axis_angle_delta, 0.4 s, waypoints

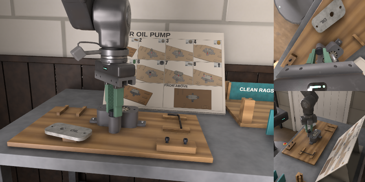R 518 18 75, 0 0 -100, 54 84 0, 24. Camera 33 -207 272, 91 31 -27, 33 -94 3

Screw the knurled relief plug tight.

position: 0.0 0.0 0.0; rotation: 0.00 0.00 -1.00 52.0; gripper: 0.0
